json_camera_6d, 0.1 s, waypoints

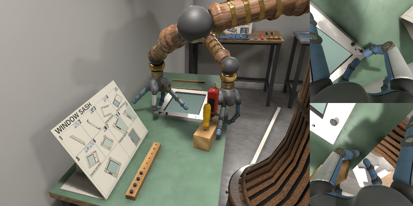R 345 86 1159, 5 89 46, 90 15 -40, 24, tips 0 -22 179, 146 0 158, 0 21 179, -145 0 158. L 24 24 1244, 6 89 45, -34 45 -83, 22, tips 0 21 163, 146 0 158, 0 -20 163, -146 0 157. Base. Camera 653, -6 -89 -46
{"right": {"position": [0.345, 0.086, 1.159], "rotation": [0.430, -0.435, 0.791, 0.901, 0.155, -0.404], "gripper": 0.024, "thumb": [0.000, -0.022, 0.179], "index": [0.146, 0.000, 0.158], "middle": [0.000, 0.021, 0.179], "ring": [-0.145, 0.000, 0.158]}, "left": {"position": [0.024, 0.024, 1.244], "rotation": [0.937, 0.106, -0.333, -0.344, 0.446, -0.826], "gripper": 0.022, "thumb": [0.000, 0.021, 0.163], "index": [0.146, 0.000, 0.158], "middle": [0.000, -0.020, 0.163], "ring": [-0.146, 0.000, 0.157]}, "base": [0.000, 0.000, 0.000]}

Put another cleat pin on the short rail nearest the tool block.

{"right": {"position": [0.311, 0.083, 1.170], "rotation": [0.352, -0.448, 0.822, 0.934, 0.114, -0.338], "gripper": 0.024, "thumb": [0.000, -0.022, 0.179], "index": [0.145, 0.000, 0.157], "middle": [0.000, 0.022, 0.179], "ring": [-0.148, -0.003, 0.155]}, "left": {"position": [0.024, 0.024, 1.243], "rotation": [0.940, 0.101, -0.325, -0.335, 0.446, -0.830], "gripper": 0.022, "thumb": [0.000, 0.021, 0.163], "index": [0.146, 0.000, 0.158], "middle": [0.000, -0.020, 0.163], "ring": [-0.145, 0.000, 0.158]}, "base": [0.000, 0.000, -0.001]}
